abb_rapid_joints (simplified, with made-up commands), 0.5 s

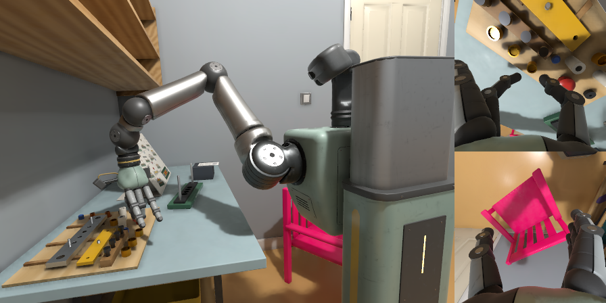R joints -18 141 18 96 -74 46 30, 485 -429 134, 0 0 -100, 0 100 0, 126, tips 0 -75 145, 23 74 147, 0 74 147, -23 74 147. L joints 142 9 85 120 53 43 -30, 182 590 69, -6 -3 -100, 90 44 -7, 30, tips 0 25 144, 23 -101 131, 0 -23 147, -23 -100 131. Torso joints 444. Base. Camera -491 492 338, 95 -26 -15, -27 -96 -6
T_ROB_R: MoveAbsJ [-17.8,140.9,17.7,96.4,-74.0,46.3,29.8], v10, fine, tool0;
T_ROB_R: g_MoveTo 126.1;
T_ROB_R: Set_thumb [0.0,-75.3,145.1];
T_ROB_R: Set_index [23.0,73.6,146.7];
T_ROB_R: Set_middle [0.0,73.6,146.7];
T_ROB_R: Set_ring [-23.0,73.6,146.7];
T_ROB_L: MoveAbsJ [141.5,8.6,84.8,120.2,52.8,43.0,-29.5], v10, fine, tool0;
T_ROB_L: g_MoveTo 30.0;
T_ROB_L: Set_thumb [0.0,24.7,144.5];
T_ROB_L: Set_index [23.0,-100.6,131.0];
T_ROB_L: Set_middle [0.0,-23.0,146.5];
T_ROB_L: Set_ring [-23.0,-100.4,131.1];
Set_torso [443.9];
Set_base [0.0,0.0,0.0];

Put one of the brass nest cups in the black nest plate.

T_ROB_L: MoveAbsJ [139.6,10.0,86.4,121.6,52.1,39.1,-30.4], v20, fine, tool0;
T_ROB_L: g_MoveTo 30.3;
T_ROB_L: Set_thumb [0.0,24.6,144.6];
T_ROB_L: Set_index [23.0,-103.1,128.6];
T_ROB_L: Set_middle [0.0,-23.4,146.6];
T_ROB_L: Set_ring [-23.0,-103.1,128.6];
